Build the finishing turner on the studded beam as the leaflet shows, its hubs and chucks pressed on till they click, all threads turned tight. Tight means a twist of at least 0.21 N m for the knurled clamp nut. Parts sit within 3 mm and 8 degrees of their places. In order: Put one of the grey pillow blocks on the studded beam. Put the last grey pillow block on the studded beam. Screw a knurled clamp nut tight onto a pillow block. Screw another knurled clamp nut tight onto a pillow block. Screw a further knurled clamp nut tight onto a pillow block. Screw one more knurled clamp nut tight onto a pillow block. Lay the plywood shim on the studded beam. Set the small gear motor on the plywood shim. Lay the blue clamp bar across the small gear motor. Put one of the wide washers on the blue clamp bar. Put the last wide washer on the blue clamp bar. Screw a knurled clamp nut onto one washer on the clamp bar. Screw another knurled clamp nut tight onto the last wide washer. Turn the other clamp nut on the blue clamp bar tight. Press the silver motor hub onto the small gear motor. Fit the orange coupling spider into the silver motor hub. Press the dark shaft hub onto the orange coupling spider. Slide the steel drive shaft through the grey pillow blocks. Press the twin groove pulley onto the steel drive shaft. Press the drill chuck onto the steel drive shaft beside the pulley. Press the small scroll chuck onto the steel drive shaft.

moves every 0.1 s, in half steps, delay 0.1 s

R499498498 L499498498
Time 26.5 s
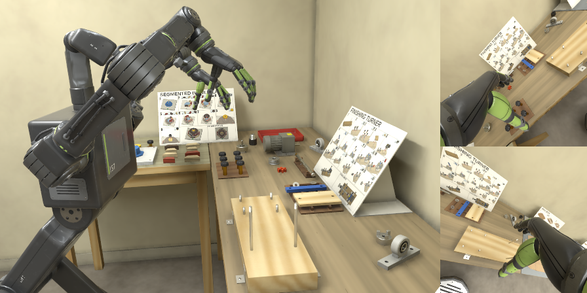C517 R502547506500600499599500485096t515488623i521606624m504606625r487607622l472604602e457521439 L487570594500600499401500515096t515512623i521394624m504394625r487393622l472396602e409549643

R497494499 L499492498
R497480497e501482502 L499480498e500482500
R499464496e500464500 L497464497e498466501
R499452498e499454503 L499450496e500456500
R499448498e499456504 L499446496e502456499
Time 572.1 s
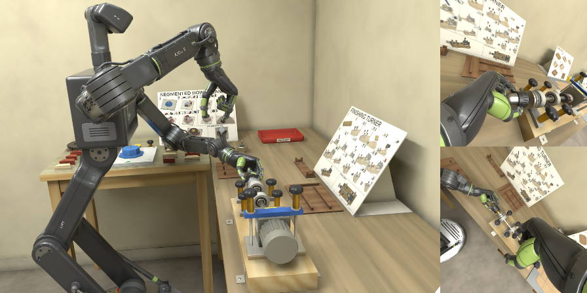C517 R492562518469594488588533533026t515518624i515575626m507544574r490540566l478539560e437532462 L522626555506539408400500494021t516479624i517431626m506455563r490457556l478458551e444615655

L499496496
hold
hold
hold
hold
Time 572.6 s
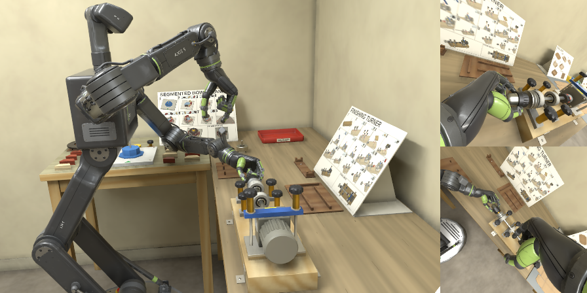C517 R492562518469594488588533533026t515518624i515575626m507544574r490540566l478539560e437532462 L522626554506539408400500494021t516479624i517431626m506455563r490457556l478458551e444616654

hold
hold
L498496501t506461485i505537483
L497496497t507458483i506540481
L498496494t507457482i507540480
L498496492t505457482i508540481
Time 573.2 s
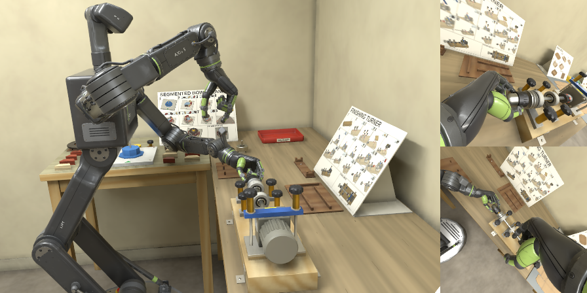C517 R492562518469594488588533533026t515518624i515575626m507544574r490540566l478539560e437532462 L522626553506539408400500494020t518478624i514431625m506455563r490457556l478458551e444616653

L498494492
L498494492
L498496488
L498496486
L497496484
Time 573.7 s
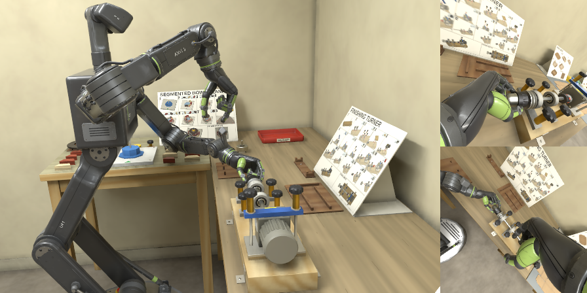C517 R492561518469594488588533533026t515518624i515575626m507544574r490540566l478539560e437532462 L522625552506539408400500493020t516478624i514431625m506455563r490457556l478458551e444616651

L498496480
L497496478t505458482i508541480
L498496473
L498498473
L499498496500500500500
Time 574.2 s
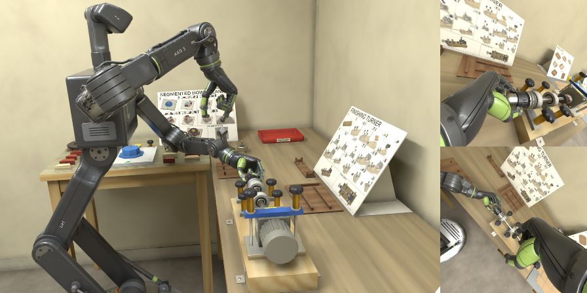C517 R492561519469594488588533533026t515518624i515575626m507544574r490540566l478539560e437532463 L522625552506539408400500493021t515479624i515431625m506455563r490457556l478458551e444616650

L497498497
hold
hold
hold
hold
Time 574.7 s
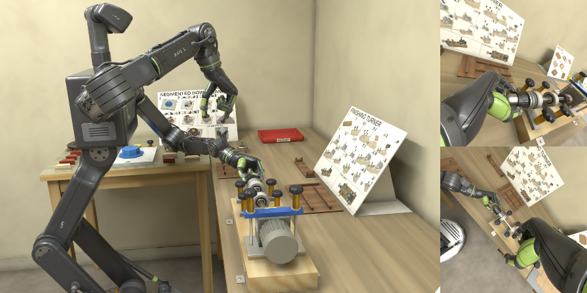C517 R492562518469594488588533533026t515518624i515575626m507544574r490540566l478539560e437532462 L522625552506539408400500493021t515479624i515431625m506455563r490457556l478458551e444616651

L494498495t504462486i507537483
L494498500t502481496i503518495
L496498499500500500500t500501500i500499500
Lt500503500i500498500
Lt501504500i500496500
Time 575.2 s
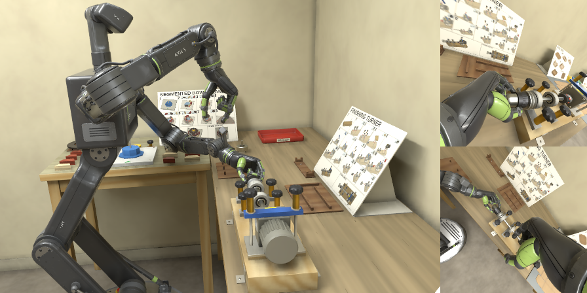C517 R492562518469594488588533533026t515518624i515575626m507544574r490540566l478539560e437532462 L522625552506539408400500493023t514481624i514430625m506455563r490457556l478458551e444616651

Lt501511500i500489500m500501504r500502502l500501501
Lt501508500i501488500m500501508r500502506l500501503
L496498501t500504500i500493500m500500507r500500505l500501503
L497494503t500499500i500499500m500500505r500501503l501501506
L497490509m500500506r500500502
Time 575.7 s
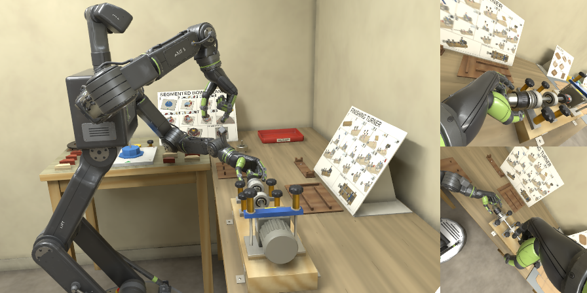C517 R492562518469594488588533533026t515518624i515575626m507544574r490540566l478539560e437532462 L522625552506539408400500493037t515489624i515418625m506456570r490459561l478460555e444616651

L496476522m499499507r500500502l501501504
L496464535m500500504r500500502
L496464535m500500501r500500502
L496474528m500501498r500500502
L498486513r500500502
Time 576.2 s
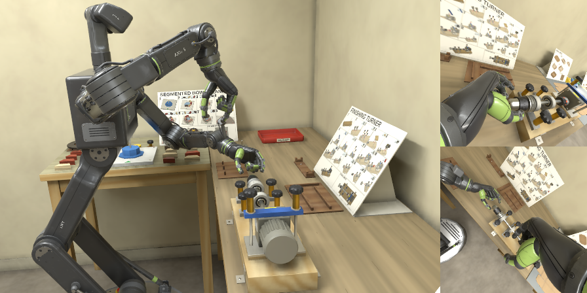C517 R492562518469594488588533533026t515518624i515575626m507544574r490540566l478539560e437532462 L521618558506539408400500493036t515488624i515418625m506456576r490459564l479461559e444615657

Lm500500499
L498498501
hold
hold
hold
hold
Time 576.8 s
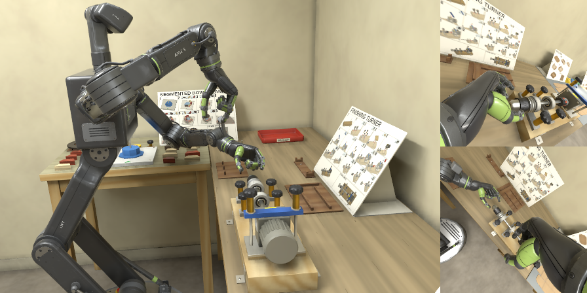C517 R492562518469594488588533533026t515518624i515575626m507544574r490540566l478539560e437532462 L521617559506539408400500493036t515488624i515418625m506457574r490459566l479461559e445614659

L499498504
hold
hold
hold
L496494514t500509500i500491500
L496490528502500499500
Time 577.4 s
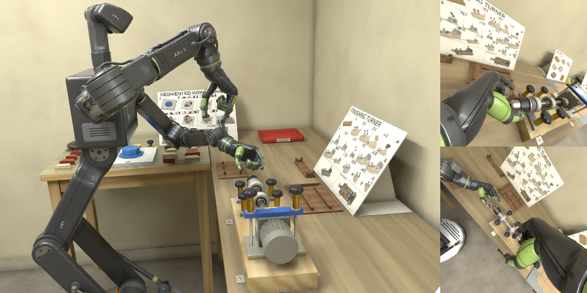C517 R492562518469594488588533533026t515518624i515575626m507544574r490540566l478539560e437532462 L521617560506539408400500493036t515488624i515418625m506457574r490459566l479461559e445614659

L497488551504498501500
L497486570506498500500
L497490585508498500500e494472573
L499490590508498500500e491466578
L497492591509498501500e485464574
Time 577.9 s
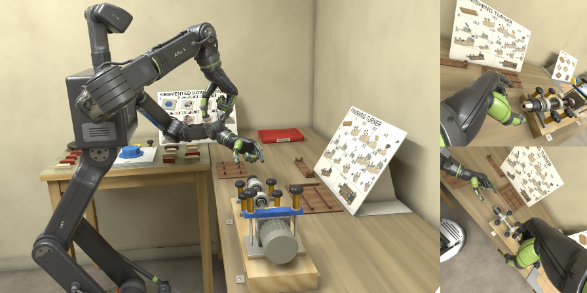C517 R492562518469594488588533533026t515518624i515575626m507544574r490540566l478539560e437532462 L521615577508545411400500491049t515497624i515410625m506456574r490459566l479461559e442608676

L496494594509496501500e481462573
L498494595509496501500e479458572
L499496597509498501500
L497498597509498501500
L497500597511498501500
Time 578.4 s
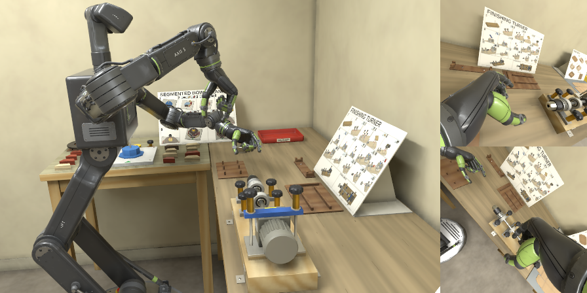C517 R492562518469594488588533533026t515518624i515575626m507544574r490540566l478539560e437532462 L521614603510552415401500488049t515497624i515410625m506456574r490459566l479461559e436597695

L497498597511496501500
L497500597509496501500
L498500599509498501500
L498502601511498501500
L498504601511496503500
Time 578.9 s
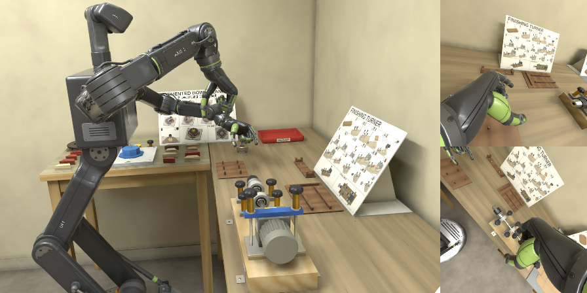C517 R492562518469594488588533533026t515518624i515575626m507544574r490540566l478539560e437532462 L521614628512559420401500485049t515497624i515410625m506456574r490459566l479461559e428586707

L497504597509496503500
L499504597509496501500
L499506597511496501500
L496508595511498503500
L496508595509498503500
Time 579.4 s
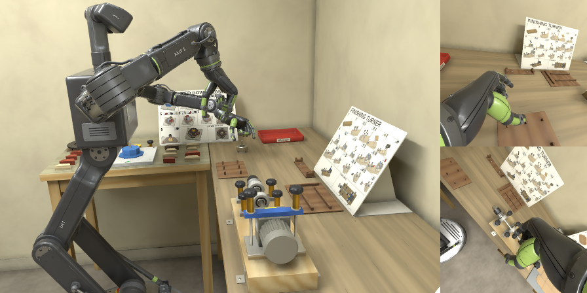C517 R492561518469594488588533533026t515518624i515575626m507544574r490540566l478539560e437532462 L521616655514567427402500481049t515497624i515410625m506456574r490459566l479461559e420576714

L498510595509496501500
L498514593511496501500
L498518589511496503500
L498520587509496503500
L498524580509498501500
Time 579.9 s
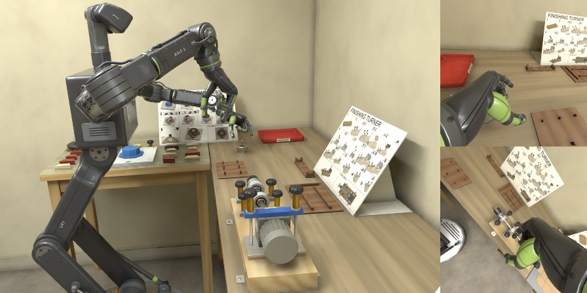C517 R492561518469594488588533533026t515518624i515575626m507544574r490540566l478539560e437532462 L521621684514574435402499478049t515497624i515410625m506456574r490459566l479461559e415574716

L499528570509498501500e505506496
L498530553507498502500e507506496
L499528536504498501500
L498522520
L499514509
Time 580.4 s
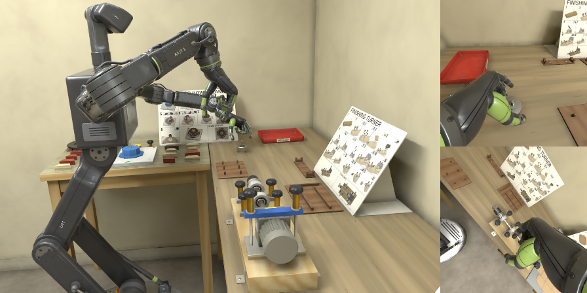C517 R492561518469594488588533533026t515518624i515575626m507544574r490540566l478539560e437532462 L521629699514578439403499477049t515497624i515410625m506456574r490459566l479461559e417576715

L499506503
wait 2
L497498499
hold
L497498497
hold
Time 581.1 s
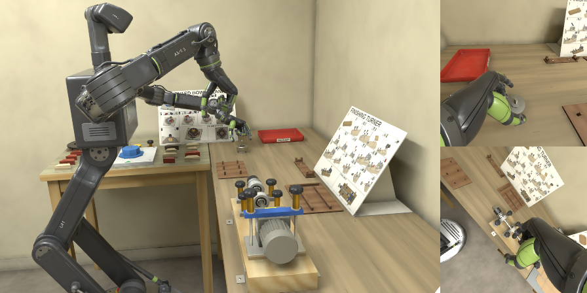C517 R492561518469594488588533533026t515518624i515575626m507544574r490540566l478539560e437532462 L521631700515578439403500476049t515497624i515410625m506456574r490459566l479461559e417578714

hold
hold
L497502499
L497512499
L497524499
L500534500
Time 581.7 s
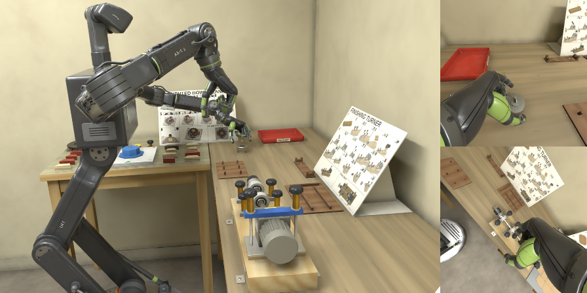C517 R492561518469594488588533533026t515518624i515575626m507544574r490540566l478539560e437532462 L521633700515578439403500476049t515497624i515410625m506456574r490459566l479461559e417578714

L500536500
L497532499
L497520499
L497510499
L498504501
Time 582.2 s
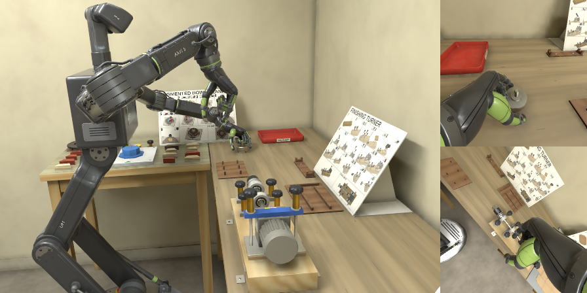C517 R492561518469594488588533533026t515518624i515575626m507544574r490540566l478539560e437532462 L521642700515578439403500476049t515497624i515410625m506456574r490459566l479461559e419584712

hold
hold
Lt500494500i500506500
Lt500488500i500512500
Lt500488500i500512500
Lt500489500i500512500
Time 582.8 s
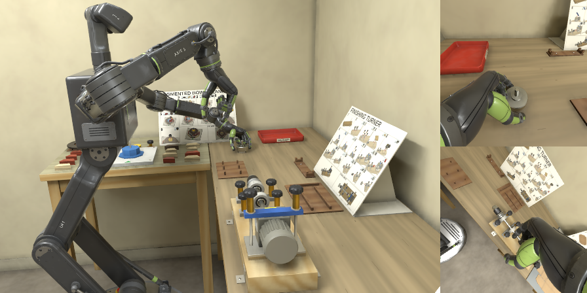C517 R492561518469594488588533533026t515518624i515575626m507544574r490540566l478539560e437532462 L521642700515578439403500476041t515492624i515416625m506457574r490459566l479461559e419584711

Lt500495500i500501500
Lt501488498i502514498m500500499r500500499l500500499
Lt502473494i504529493m500500497r500500497l500500497
Lt503462489i505540487
Li505539488m500500497r500500497l501500497
L497492499t503461488i506541487m500500497r500500497l501499498
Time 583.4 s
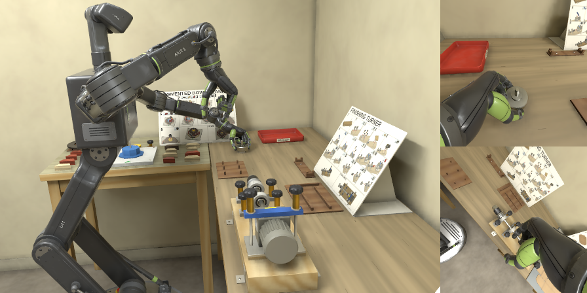C517 R492561518469594488588533533026t515518624i515575626m507544574r490540566l478539560e437532462 L521642700515578439403500476032t515485624i515420625m506456571r490459563l479461557e419584711

L497484499m500500497l501499498
L499468498m500500497r500500497l500500498
L499452498
L500442500t504461488m500500497r499499497l500500498
L498440501
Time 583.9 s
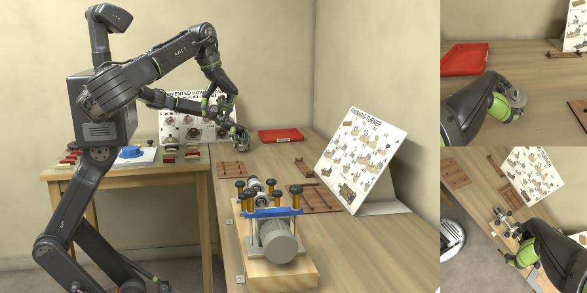C517 R492561519469594488588533533026t515518624i515575626m507544574r490540566l478539560e437532462 L521637700515578439403499476031t515485624i513420625m506456567r491460559l479460554e418581713

L497450499m500500497
L499464498m500499498r500499499l500499499
L499480498
hold
L497494499r500499499l500499499
